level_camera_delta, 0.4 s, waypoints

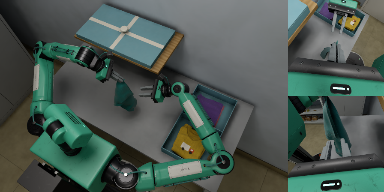R -98 1119 676, -91 37 20, 22 0 98, 27. L -196 1021 693, 63 77 -9, -16 1 -99, 2. Base. Camera 1452, -7 86 50, 100 8 0

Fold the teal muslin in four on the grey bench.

R472514504501501501497 L500500500500500500498
